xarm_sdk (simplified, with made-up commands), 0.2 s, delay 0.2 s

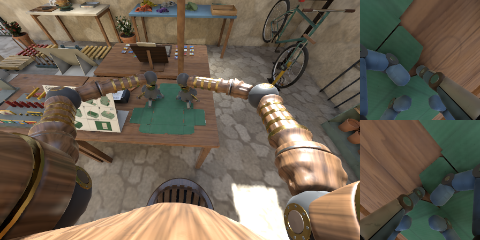R 800 -3 818, 32 -19 -93, 0 98 -20, 15, tips 0 0 179, 34 0 132, 0 34 132, -34 0 132. L 788 316 819, 29 23 -93, -13 97 20, 18, tips 0 3 181, 34 0 132, 0 -34 132, -34 0 132. Base. Camera 108 10 1541, 56 6 -83, 10 -99 0
right.set_servo_cartesian([799.7, -3.3, 818.4, -167.9, 18.5, -176.4])
right.set_gripper_position(64)
right.move_thumb(0.0, 0.0, 179.2)
right.move_index(34.4, -0.1, 132.0)
right.move_middle(0.1, 34.4, 132.4)
right.move_ring(-33.8, 0.0, 132.4)
left.set_servo_cartesian([787.7, 316.0, 819.0, 167.6, 18.0, -176.4])
left.set_gripper_position(78)
left.move_thumb(0.0, 3.4, 180.7)
left.move_index(34.2, 0.2, 132.2)
left.move_middle(0.1, -34.1, 131.8)
left.move_ring(-34.1, 0.3, 132.2)
base.move(0.0, 0.0, 0.0)

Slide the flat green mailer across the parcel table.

right.set_servo_cartesian([763.6, -34.3, 816.6, -167.9, 18.1, -176.5])
right.set_gripper_position(82)
right.move_thumb(0.0, -3.6, 180.5)
right.move_index(34.5, 0.3, 131.7)
right.move_middle(0.1, 34.5, 132.3)
right.move_ring(-33.9, 0.0, 132.3)
left.set_servo_cartesian([768.9, 283.8, 815.8, 168.2, 17.9, -176.2])
left.set_gripper_position(69)
left.move_thumb(0.0, 1.2, 179.7)
left.move_index(34.5, 0.2, 131.5)
left.move_middle(0.1, -34.5, 132.5)
left.move_ring(-34.2, 0.3, 132.2)
base.move(-0.2, -0.1, 0.0)
